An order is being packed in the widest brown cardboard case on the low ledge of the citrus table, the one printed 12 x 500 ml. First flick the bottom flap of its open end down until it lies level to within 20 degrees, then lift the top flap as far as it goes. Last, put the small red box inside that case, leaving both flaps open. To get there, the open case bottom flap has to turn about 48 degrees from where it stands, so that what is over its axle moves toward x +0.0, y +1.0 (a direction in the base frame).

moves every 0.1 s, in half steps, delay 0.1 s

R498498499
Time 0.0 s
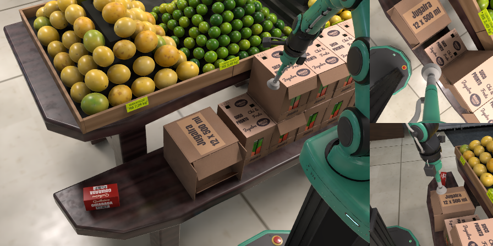C548 R580749514485598514501486599040e597620454

R497498498
R488500497502502501500
R473502495503506502500
R456502492504510505500
R439502489506514506500
R424502482508518507500
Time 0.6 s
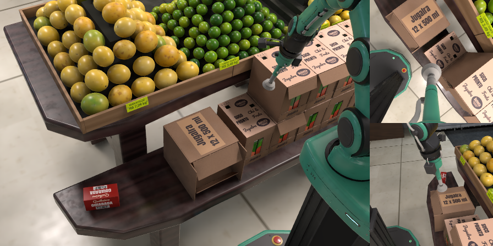C548 R575750513484597517505484599040e594620454

R414502476508522510500
R409502469509524512500
R407500460509528512500
R411500451511532513500
R415498444511534513500
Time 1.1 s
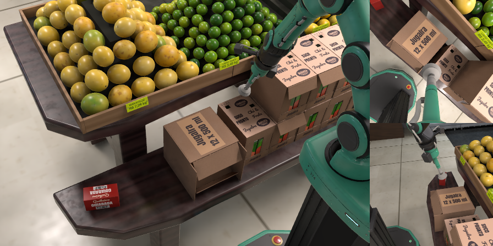C548 R553751507481594528527478594040e583619448

R424496436511534513500
R435494433512534514500
R451492431512536514500
R465490430512534514500e464494448
R480488432515532514500e468494448
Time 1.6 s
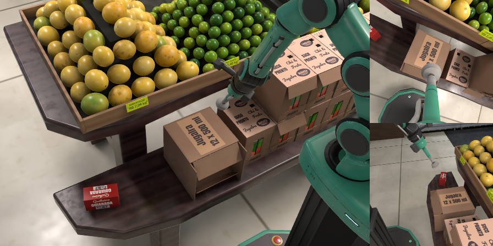C548 R535750490481588544558474577040e572618435

R493486438515532514500e474496447
R506484440516530512500e482496449
R512480449516526512500e485496451
R520478456517522510500e489496456
R521478466515520509500e493496461
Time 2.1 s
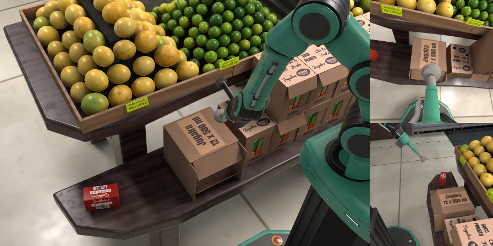C548 R534746474486578561580472553040e565616422

R521478473515516509500e496498465
R521482477512512507500e498498473
R517484484510510506500e499498478
R511488490507506504500e498500485
R505494496503504502500e498500492
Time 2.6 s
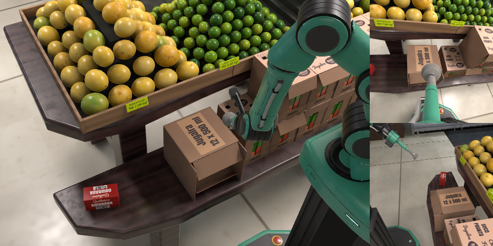C548 R540740467489568572588473538040e564616413

R501498498502502501500e499500497
Re498500499
hold
hold
hold
R500504500e499504502
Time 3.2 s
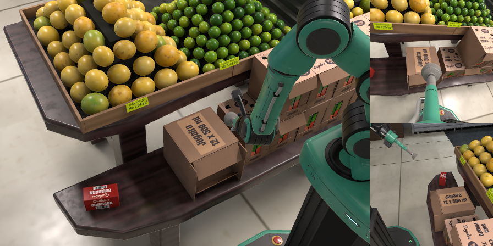C548 R540739466490567574589473536040e564616412

R500510500e499510502
R499516502e500516500
R499522502e502524501
R500530500e500530500
R500536500e497534501
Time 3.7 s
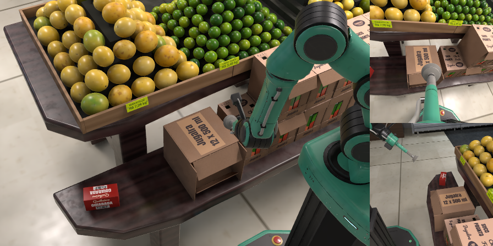C548 R540744466490567574589473536040e564619412

R500542500e492540502
R500542500e492540502
R500536500e497536501
R499534502e500534500
R500534500e500534500
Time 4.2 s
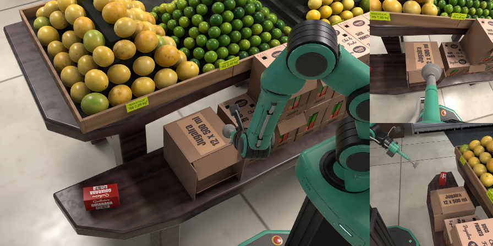C548 R540753466490567574589473536040e562629412

R500534500e500534500
R500532500e502532501
R499532502e502532501
R502534501e500534500
R500532500e503532499
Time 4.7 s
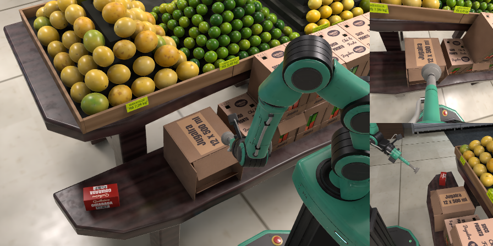C548 R540763466490567574589473536040e562638412

R500532500e503532499
R500534500e500534500
R500534500e500534500
R499534502e500534500
R499532502e500534500
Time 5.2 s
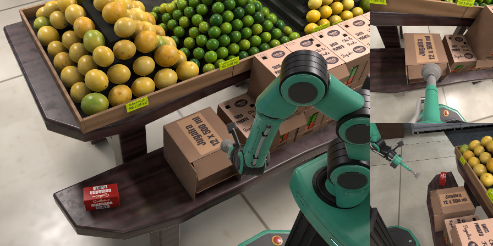C548 R540772466490567574589473536040e562647412

R500532500e500532500
R500530500e500530500
R500532500e500532500
R500532500e500532500
R500532500e500532500
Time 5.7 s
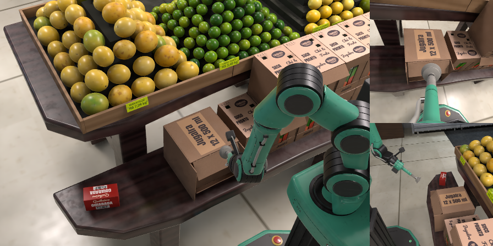C548 R540781466490567574589473536040e562656412

R500530500e500530500
R500532500e499532502
R499528502e502530501
R499530502e502530501
R500530500e503532499
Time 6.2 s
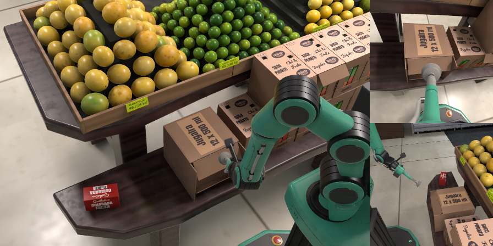C548 R540788466490567574589473537040e562664412

R500532500e500532500
R500532500e500532500
R500532500e500532500
R500532500e500532500
R500532500e500532500
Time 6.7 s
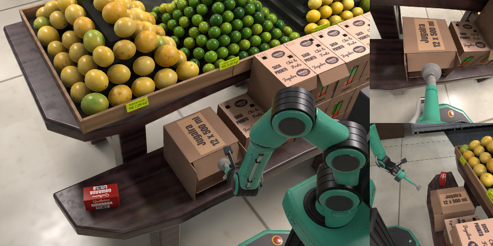C548 R540798466490567574589473536040e562673412

R500532500e500532500
R500530500e503532499
R500532500e500532500
R500534500e497532501
R499532502e497532501
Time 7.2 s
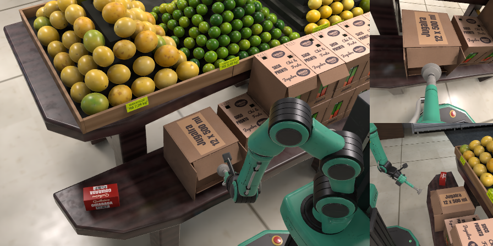C548 R540806466490567574589473536040e563681412

R499530502e500530500
R500528500e503530499
R500528500e503528499
R500530500e500530500
R500530500e500530500
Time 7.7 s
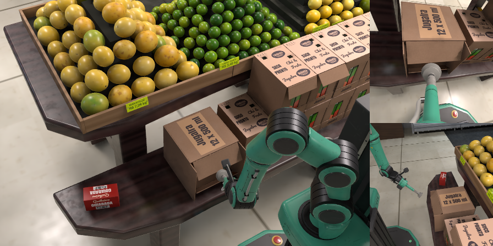C548 R540814466490567574589473537040e563690412

R500532500e499530502
R500528500e502530501
R499528502e502530501
R500530500e500530500
R500530500e500530500
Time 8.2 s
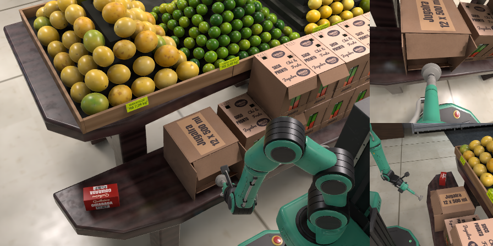C548 R540822466490567574589473536040e563697412

R500530500e500530500
R500530500e500532500
R500530500e500532500
R500528500e503530499
R500530500e502530501
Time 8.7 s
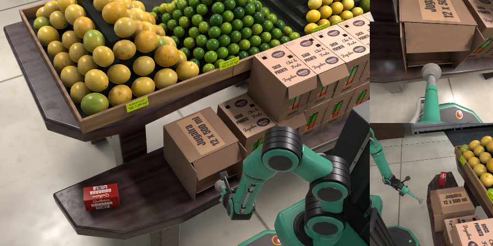C548 R540830466490567574589473536040e563706412

R500532500e499532502
R499530502e499532502
R499526502e503528499
R500520500e508522498
R500514500e511516497
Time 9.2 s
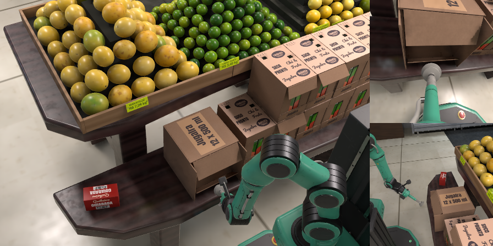C548 R540838466490567574589473537040e563714412

Re504508500
Re500502500
hold
Re500502500
R500502500
hold
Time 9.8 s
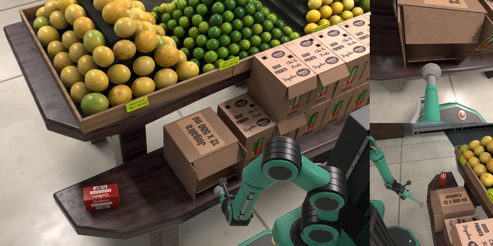C548 R540839466490567574589473536040e564716412

R500506516
R499516537
R498528562499500497500
R496536580
R494540592501498498500
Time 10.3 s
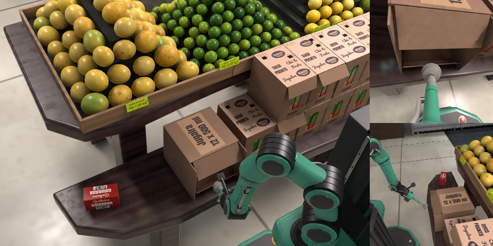C548 R540844476491567573589472537040e562719417

R494542595501498498500
R498548576501498498500
R503552549
R507552516
R511550490
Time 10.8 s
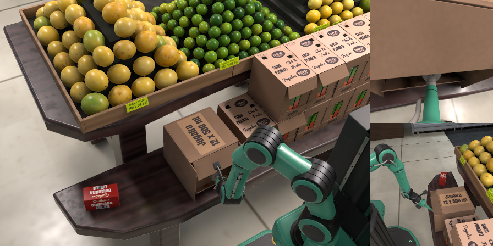C548 R539857494491567573588471537040e559731434

R511546481
R508540484
R505526491
R503512495
hold
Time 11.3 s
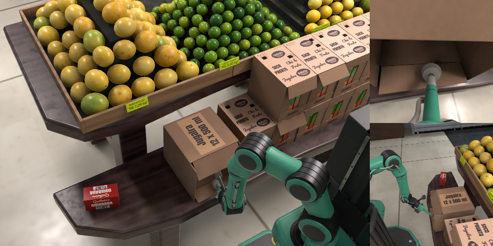C548 R542866491491567574588471537040e554741436

hold
R496478500507500500500
R494456499513500501500
R491430499520500502500
R492416498527500502500
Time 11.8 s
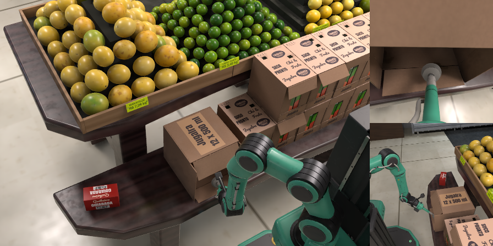C548 R541860491490562578588470536040e554739434

R494410491528500503500
R499416486528500503500
R508426479524500503500
R514440473518500501500
R517444473513500501500
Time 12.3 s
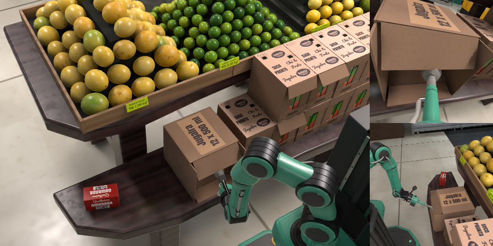C548 R541839487488543590589464529040e556731424

R512440479511500502500
R504436489508500502500
R499436497506502501500
R500448504504502500500
R497462510
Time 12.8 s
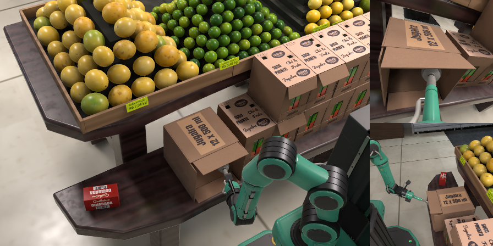C548 R543823483487536593589464526040e563721416

R498478508503500499500
R498492503
hold
hold
R486506480500498500500
R469514458503494499500
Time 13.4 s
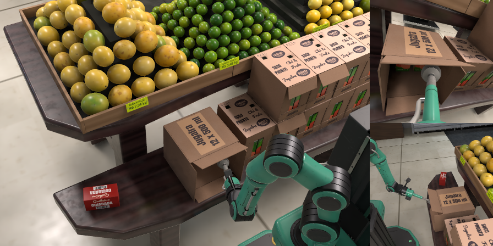C548 R543819485488534593589463526040e567717416

R453522434504490498500
R444526422504486498500
R436528417504484498500
R429530420505484496500
R416532433505486496500
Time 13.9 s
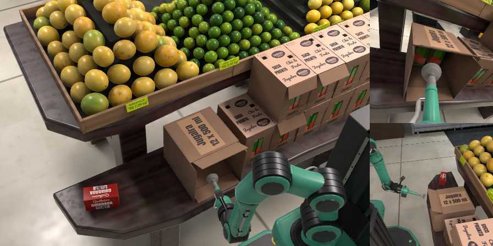C548 R530825468479531593586461533040e557724404

R406532450504484498500
R398532471502484497500
R394532485503484495500
R393532491505484496500
R394532494504484498500
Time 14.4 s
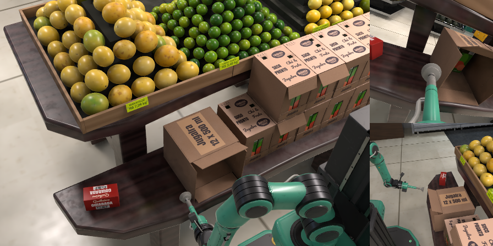C548 R505833456468528591579456542040e546736396

R393530496504484498500
R393530496502484497500
R393530496502482497500
R391530495504482498500
R391530495505484496500
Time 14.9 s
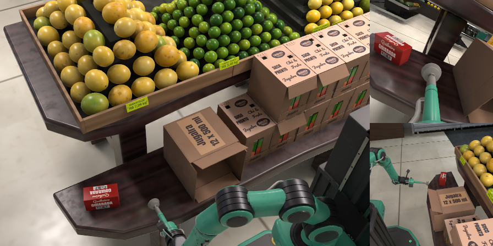C548 R477842454458526587572451550040e536750397

R394530494505484496500
R395530495504484498500
R402528497502484497500
R422520497502486497500
R445512497501490498500
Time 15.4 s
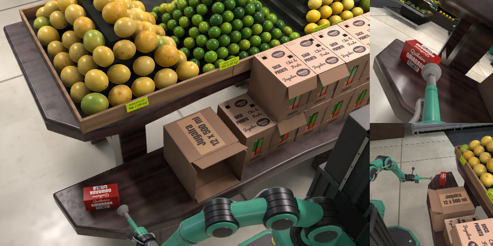C548 R448851452448524582563446556040e529768399

R472506500500494500500
hold
R499498502
R500498500500498500500
R499500502502498501460
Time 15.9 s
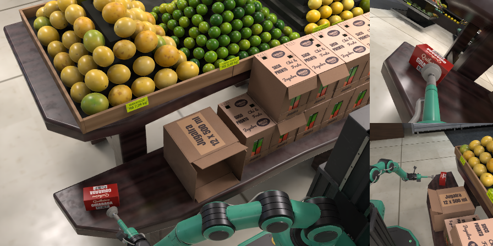C548 R441853452445524580560446558040e528773400

R492512516504498505500e489524507
R483524532509500508500
R477534542512498507500
R472530546513498510500
R478522540509498508500
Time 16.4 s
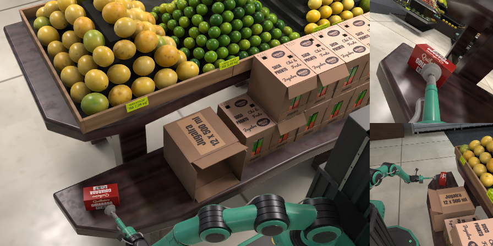C548 R437857458443517580562445556000e527783403

R483510532
R489500526
R496500526
R500498523
R502498524
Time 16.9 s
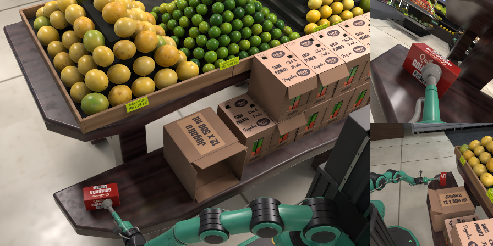C548 R433861466442512581564445554000e528795408

R502498527
R502498527
R499498525
R497500524
R495500527
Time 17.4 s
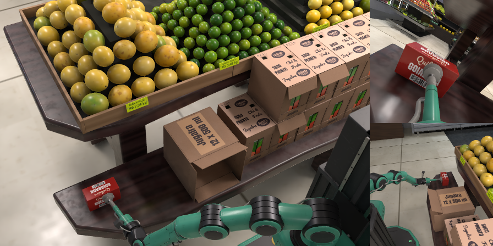C548 R433861472442512581564445554000e528795411

R495500527
R497500517
hold
R499500502
hold
hold
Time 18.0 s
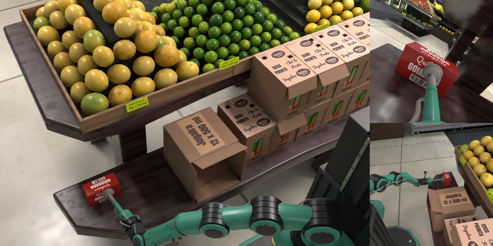C548 R433861477442512581564445554000e529797414

hold
hold
R496500502
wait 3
R511480497503500502500
R526462492505502503500
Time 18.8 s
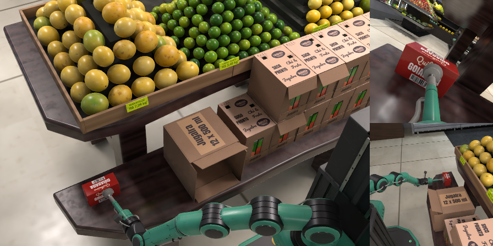C548 R433861477442512581564445554000e529798414

R548456482504506505500
R573470472502510504500
R592484464503512502500
R600492462502514501500
R604498460500514500500
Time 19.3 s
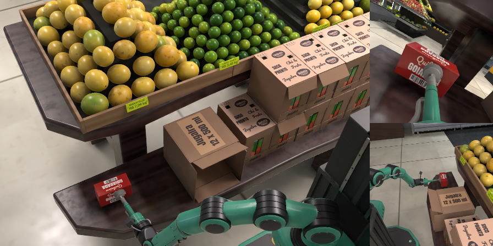C548 R448853471447508584568444548000e528782410

R605498458500514500500
R606500459500514500500
R604500463499514502500
R605500465499516502500
R607498466502516501500
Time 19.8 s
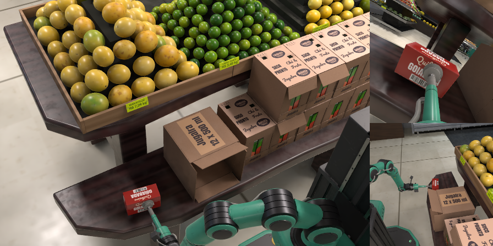C548 R473853461456508590572444540000e531772400

R609500470502516501500
R611500476500518500500
R612500481500518500500
R612500488500518500500
R615500495500518500500
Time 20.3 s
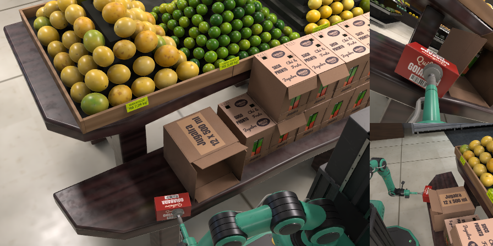C548 R504853452471507595578444528000e535769390

R616500502500518500500
R613500510500516500500
R611500521500516500500
R599500541500518500500
R582500566500518500500
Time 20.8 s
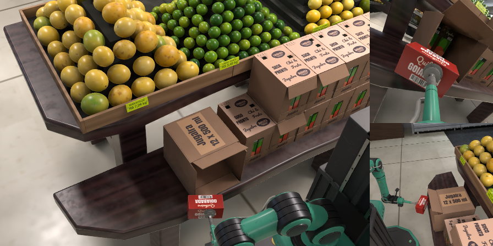C548 R533853453486507599581444516000e538768385

R542498586500514500500
R506498595500510500500
R486498581
R483498555
R488498528
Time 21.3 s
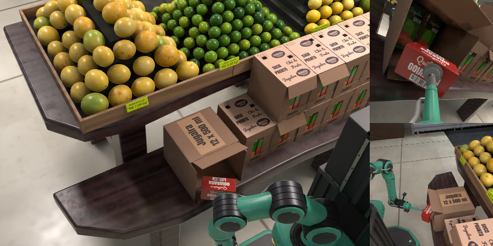C548 R543853474498508600583444506000e537768406

R494498510
Re482504499
hold
hold
hold
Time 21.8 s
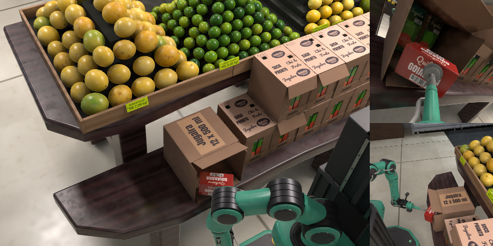C548 R541853477497507600583444506000e536768410

R490500520502498501500
R479502543502496501500
R470506566500492500500
R466506575500484500500e512508577
R473506575500474500500e521508585
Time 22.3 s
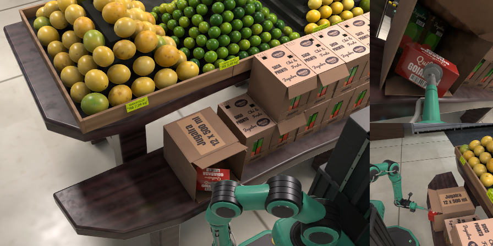C548 R538854483496506600583444507000e537769418

R481504566500466500500e535508589
R494504552500464500500e545508588
R501502540500464500500
R504502535500462500500
R504502533500464500500
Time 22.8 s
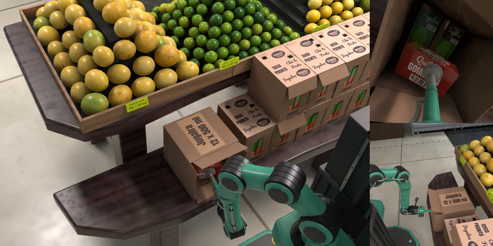C548 R533855500468507595577444530000e546771442

R504504528500468500500
R503508523500474500500
R501516514500484500500
R501522505
R500516500
